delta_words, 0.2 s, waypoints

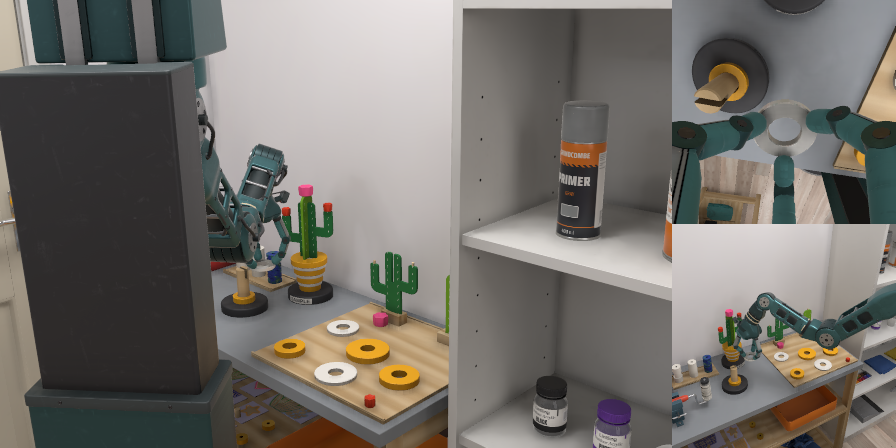R -184 580 1619, 1 100 0, 43 -1 -90, 40, tips 0 -25 151, 25 15 152, -26 15 152. Base. Camera 724, -1 30 95, 100 3 0

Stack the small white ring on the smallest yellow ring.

R left 37 down 2 away 39 ccw 4 close 14t500506498i489494496m511494496 B500500500
